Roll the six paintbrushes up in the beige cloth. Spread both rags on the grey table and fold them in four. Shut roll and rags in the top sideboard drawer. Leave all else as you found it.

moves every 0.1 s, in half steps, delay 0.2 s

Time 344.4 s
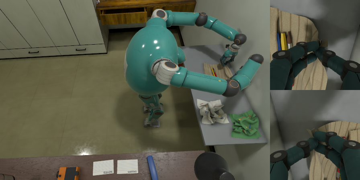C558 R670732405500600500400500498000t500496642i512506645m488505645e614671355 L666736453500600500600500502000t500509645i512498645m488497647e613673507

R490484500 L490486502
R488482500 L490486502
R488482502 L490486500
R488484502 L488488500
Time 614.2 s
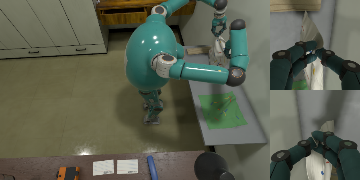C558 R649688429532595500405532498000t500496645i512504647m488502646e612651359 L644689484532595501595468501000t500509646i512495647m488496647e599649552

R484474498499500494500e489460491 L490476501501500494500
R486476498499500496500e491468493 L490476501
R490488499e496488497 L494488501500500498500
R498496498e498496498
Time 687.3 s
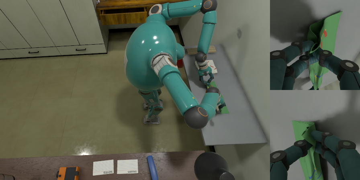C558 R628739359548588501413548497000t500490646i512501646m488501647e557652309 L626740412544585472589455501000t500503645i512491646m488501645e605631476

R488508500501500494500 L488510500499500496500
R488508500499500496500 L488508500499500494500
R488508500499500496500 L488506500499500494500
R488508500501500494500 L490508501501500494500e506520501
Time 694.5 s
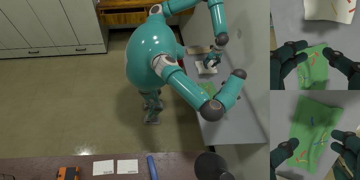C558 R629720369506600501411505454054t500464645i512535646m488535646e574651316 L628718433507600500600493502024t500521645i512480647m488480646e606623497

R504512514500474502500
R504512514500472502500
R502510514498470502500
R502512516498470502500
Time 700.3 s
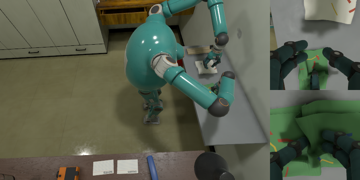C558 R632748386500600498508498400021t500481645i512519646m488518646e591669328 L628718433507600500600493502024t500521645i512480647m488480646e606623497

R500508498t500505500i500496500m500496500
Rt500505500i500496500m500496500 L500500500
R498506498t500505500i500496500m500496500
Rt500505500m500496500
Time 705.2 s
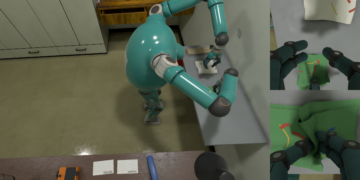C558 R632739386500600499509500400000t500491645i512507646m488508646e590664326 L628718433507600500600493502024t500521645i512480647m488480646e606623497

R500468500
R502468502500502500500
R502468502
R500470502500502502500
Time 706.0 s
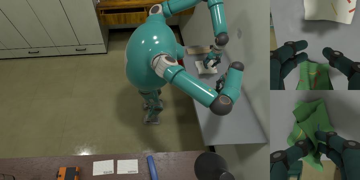C558 R632725386499600501507501400000t500491645i512507646m488508646e589658325 L628718433507600500600493502024t500521645i512480647m488480646e606623497

R504480516502504500500
R503484520504502501500
R503486522506502501500
R505488522506502499500
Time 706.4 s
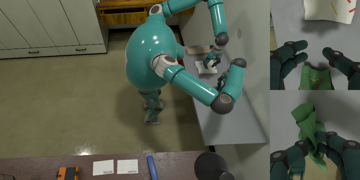C558 R633719388500600502505502400000t500491645i512507646m488508646e590656326 L628718433507600500600493502024t500521645i512480647m488480646e606623497

R505488522506502499500t500520489
R503490520504502501500
R502494512502502502500
hold
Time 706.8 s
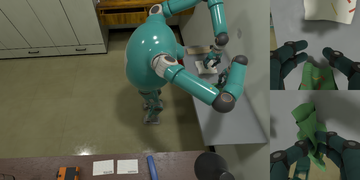C558 R633716393500600506503506400000t500491645i512507646m488508646e591656328 L628718433507600500600493502024t500521645i512480647m488480646e606623497

hold
hold
hold
hold
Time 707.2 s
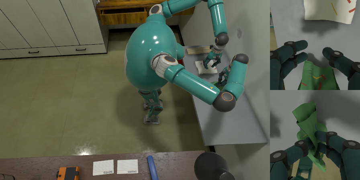C558 R634715395499600507502507400000t500491645i512507646m488508646e592656328 L628718433507600500600493502024t500521645i512480647m488480646e606623497

hold
hold
hold
hold
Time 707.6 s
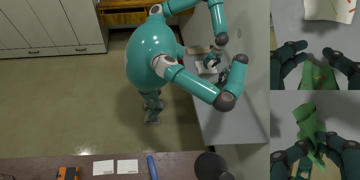C558 R634716395499600507502507400000t500491645i512507646m488508646e592656328 L628718433507600500600493502024t500521645i512480647m488480646e606623497

hold
hold
hold
hold
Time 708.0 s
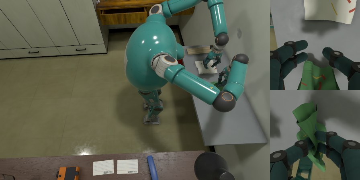C558 R634716395499600507502507400000t500491645i512507646m488508646e592656328 L628718433507600500600493502024t500521645i512480647m488480646e606623497

hold
hold
hold
hold
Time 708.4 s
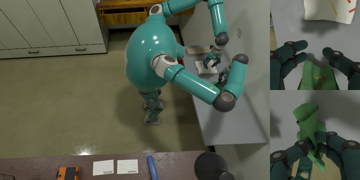C558 R634716395499600507502507400000t500491645i512507646m488508646e592656328 L628718433507600500600493502024t500521645i512480647m488480646e606623497

hold
hold
hold
hold
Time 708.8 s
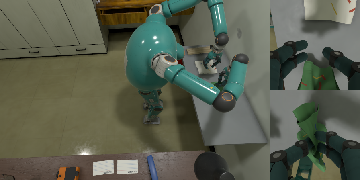C558 R634716395499600507502507400000t500491645i512507646m488508646e592656328 L628718433507600500600493502024t500521645i512480647m488480646e606623497

hold
hold
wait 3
R502506502498500498500
R503512504496500499500
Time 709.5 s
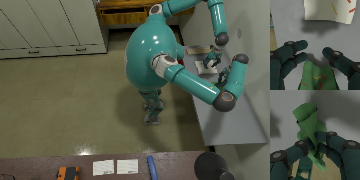C558 R634716395499600507502507400000t500491645i512507646m488508646e592656328 L628718433507600500600493502024t500521645i512480647m488480646e606623497

R503514506494500499500
R503512506
R504512503496500499500
R504514501494502499500
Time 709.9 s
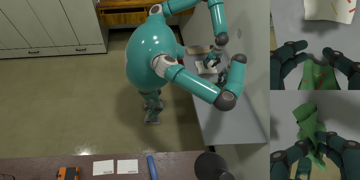C558 R634718395500600504502504400000t500491645i512507646m488508646e594657330 L628718433507600500600493502024t500521645i512480647m488480646e606623497

R502512500
R501510496498500500500
R501510490498500500500e498496498
R500508486
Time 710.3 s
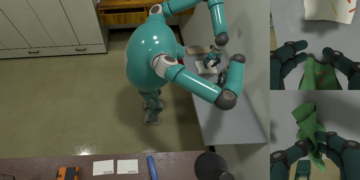C558 R635721396500600501501501400000t500491645i512507646m488508646e595658331 L628718433507600500600493502024t500521645i512480647m488480646e606623497

R500508486
R500508484
R500508484
R502508484
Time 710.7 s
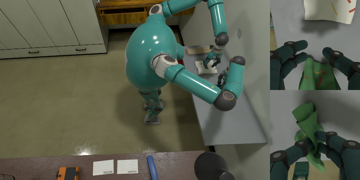C558 R635723393500600500501500400000t500491645i512507646m488508646e594658330 L628718433507600500600493502024t500521645i512480647m488480646e606623497

R502508482
R500506482502500500500
R500506482504500499500
R499508480504500499500
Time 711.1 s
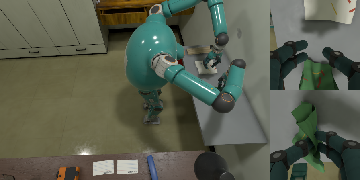C558 R635724389500600500501500400000t500491645i512507646m488508646e592658328 L628718433507600500600493502024t500521645i512480647m488480646e606623497

R501508480504500501500
R502506482506500501500
R501506480506500499500
R499506480506500499500
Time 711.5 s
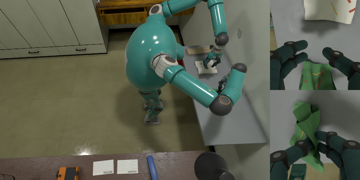C558 R635726385500600504501504400000t500491645i512507646m488508646e589658325 L628718433507600500600493502024t500521645i512480647m488480646e606623497

R499508480506500499500
R499508480506500499500
R501508480508500501500
R501508480508500501500
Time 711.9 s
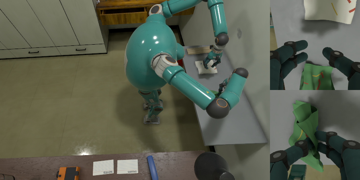C558 R635727380501600508502508400000t500491645i512507646m488508646e585659322 L628718433507600500600493502024t500521645i512480647m488480646e606623497

R501508480508500499500
R499508480510500501500
R499510480510500501500
R499510480510500501500
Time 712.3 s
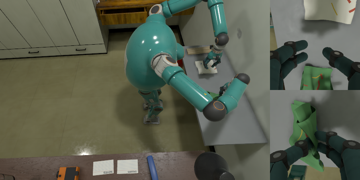C558 R635729376500599515502515401000t500491645i512507646m488508646e580659319 L628718433507600500600493502024t500521645i512480647m488480646e606623497

R502510482510500499500
R501510480510500501500
R501508480510500501500
R500510482510500501500
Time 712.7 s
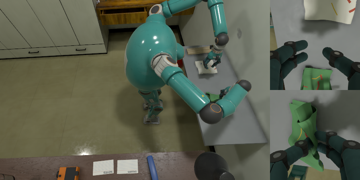C558 R636731372500597522502522403000t500491645i512507646m488508646e576659316 L628718433507600500600493502024t500521645i512480647m488480646e606623497

R500510482510500501500
R499510480510500501500
R500510482512500500500
R500512482512500500500
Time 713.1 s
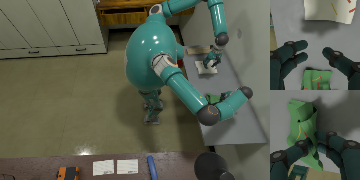C558 R636733368500595530502530405000t500491645i512507646m488508646e573660314 L628718433507600500600493502024t500521645i512480647m488480646e606623497

R502512484512500500500
R502510484512500498500
R500510482512500500500
R500510482512500500500
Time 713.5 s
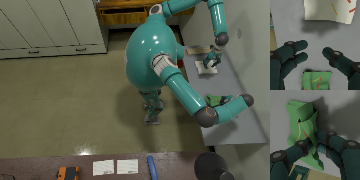C558 R636736364499592539502539408000t500491645i512507646m488508646e570661313 L628718433507600500600493502024t500521645i512480647m488480646e606623497

R500512484512500500500
R502510484510500499500
R500510484510500499500
R500510484512500500500
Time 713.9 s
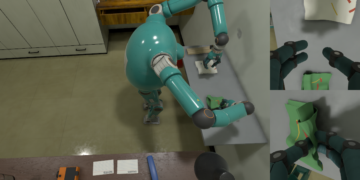C558 R636738360499588547502547412000t500491645i512507646m488507646e568663312 L628718433507600500600493502024t500521645i512480647m488480646e606623497

R500510484512500500500
R500508486510500501500
R500508486510500501500
R500508486510500501500
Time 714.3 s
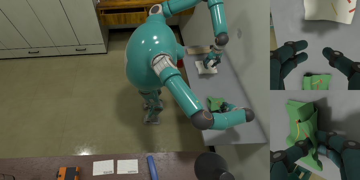C558 R636740357500584554502554416000t500491645i512507646m488507646e567665311 L628718433507600500600493502024t500521645i512480647m488480646e606623497

R500508486510500501500
R500508486510500501500
R500508486510500501500
R502506488508500499500
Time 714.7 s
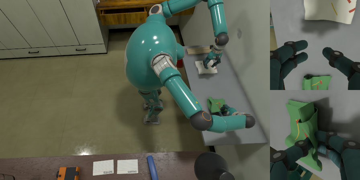C558 R636742354499580560502560420000t500491645i512507646m488507646e567668311 L628718433507600500600493502024t500521645i512480647m488480646e606623497

R501504492506500499500
Re504496501
hold
hold
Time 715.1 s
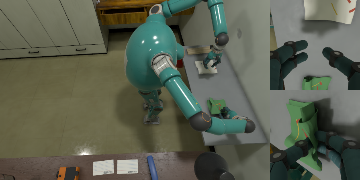C558 R636743352499576565502565424000t500491645i512507646m488507646e567670312 L628718433507600500600493502024t500521645i512480647m488480646e606623497

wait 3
Ri500485493
Rt500516492i500489495m500488495
Rt500502497i500501498m500500498
Rt500490500i500511500m500511500
Rt500486501i500514501m500514501
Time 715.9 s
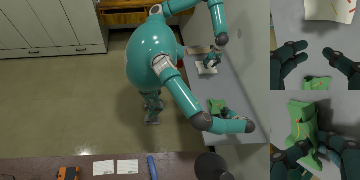C558 R636743352499576565502565424000t500491645i512507646m488507646e567670312 L628718433507600500600493502024t500521645i512480647m488480646e606623497

Rt500486501i500513501m500513501
Rt500493501i500506501m500506501
Rt500498500
hold
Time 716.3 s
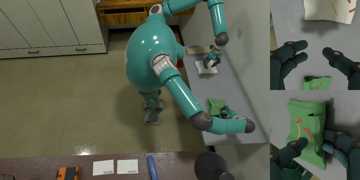C558 R636743352499576565502565424025t500478645i512520646m488520646e567670312 L628718433507600500600493502024t500521645i512480647m488480646e606623497

Rt500501500
hold
hold
R500498500
hold
R500498502
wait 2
R501498490496500501500
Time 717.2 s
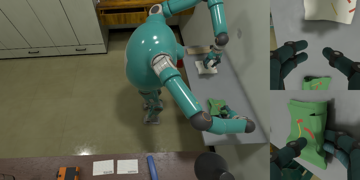C558 R636742352499576565502565424026t500478646i512521647m488521647e567669312 L628718433507600500600493502024t500521645i512480647m488480646e606623497

R500496482494500501500
R499496478492500501500
R501494478490500501500
R501490478488502500500
